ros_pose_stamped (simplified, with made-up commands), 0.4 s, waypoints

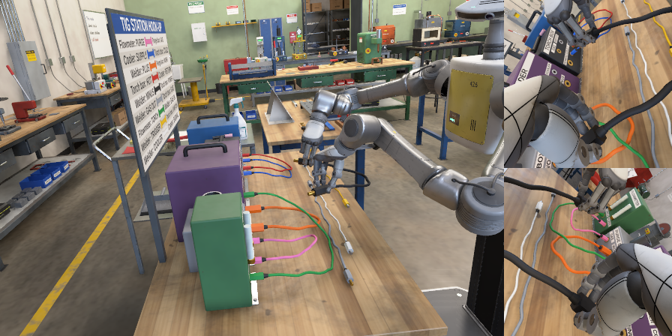R 632 -110 176, 22 -11 -97, 45 89 0, 20, tips 15 31 134, 26 66 136, 6 68 135, -11 47 60. L 632 129 176, 25 11 -96, -43 90 -1, 20, tips 15 -31 134, 26 -67 135, 7 -68 135, -12 -47 60. Base. Camera 864 1138 650, -1 -93 -36, -99 5 -9
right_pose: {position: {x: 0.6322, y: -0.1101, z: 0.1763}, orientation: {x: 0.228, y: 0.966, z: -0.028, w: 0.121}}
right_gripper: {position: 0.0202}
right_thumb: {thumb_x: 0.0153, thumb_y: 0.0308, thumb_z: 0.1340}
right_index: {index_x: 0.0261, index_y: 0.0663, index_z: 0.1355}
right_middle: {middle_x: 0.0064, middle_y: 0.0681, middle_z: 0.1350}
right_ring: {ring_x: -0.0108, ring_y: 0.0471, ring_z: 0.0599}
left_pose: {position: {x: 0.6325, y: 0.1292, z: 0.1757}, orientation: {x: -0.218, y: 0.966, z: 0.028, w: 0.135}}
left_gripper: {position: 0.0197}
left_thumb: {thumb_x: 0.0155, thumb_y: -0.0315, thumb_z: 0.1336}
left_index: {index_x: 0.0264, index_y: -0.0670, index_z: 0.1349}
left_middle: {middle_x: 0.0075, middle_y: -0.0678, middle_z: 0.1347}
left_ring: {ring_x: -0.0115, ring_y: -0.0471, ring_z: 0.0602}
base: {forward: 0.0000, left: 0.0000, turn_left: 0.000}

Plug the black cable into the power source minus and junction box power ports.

right_pose: {position: {x: 0.6500, y: -0.1011, z: 0.1983}, orientation: {x: 0.083, y: 0.988, z: -0.007, w: 0.126}}
right_gripper: {position: 0.0057}
right_thumb: {thumb_x: 0.0183, thumb_y: 0.0596, thumb_z: 0.1231}
right_index: {index_x: 0.0236, index_y: 0.0528, index_z: 0.1304}
right_middle: {middle_x: 0.0061, middle_y: 0.0553, middle_z: 0.1300}
right_ring: {ring_x: -0.0108, ring_y: 0.0472, ring_z: 0.0598}
left_pose: {position: {x: 0.6504, y: 0.0691, z: 0.1976}, orientation: {x: -0.072, y: 0.987, z: 0.010, w: 0.142}}
left_gripper: {position: 0.0049}
left_thumb: {thumb_x: 0.0105, thumb_y: -0.0576, thumb_z: 0.1235}
left_index: {index_x: 0.0244, index_y: -0.0560, index_z: 0.1319}
left_middle: {middle_x: 0.0062, middle_y: -0.0564, middle_z: 0.1301}
left_ring: {ring_x: -0.0111, ring_y: -0.0465, ring_z: 0.0603}
base: {forward: 0.0001, left: 0.0000, turn_left: 0.000}
